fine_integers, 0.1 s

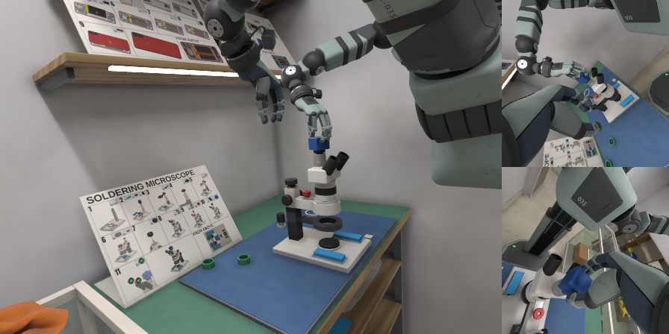R 407 -24 342, 1 0 -100, -87 49 0, 43, tips 13 11 105, 20 68 106, 5 65 106, -9 33 55. L 396 200 414, 0 -1 -100, -8 100 -1, 30, tips 12 -18 105, 20 -60 105, 5 -61 105, -9 -34 55. Base. Camera 41 677 420, 65 -74 -18, -76 -65 -11
40696,-2379,34227,-15785,27077,-18,4316,1304,1078,10463,1964,6765,10565,509,6542,10610,-856,3345,5499,39571,19997,41425,1279,-31367,95,2988,1214,-1802,10465,2007,-6021,10507,507,-6079,10521,-854,-3419,5512,0,0,0

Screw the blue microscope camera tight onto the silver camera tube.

40756,-2396,34216,-15774,27084,-25,2895,1302,2149,10373,1981,5945,10483,510,6040,10428,-856,3445,5399,39603,19993,41414,1278,-31365,81,2998,1230,-1802,10470,2024,-5996,10503,464,-6065,10519,-852,-3419,5522,7,-3,-2
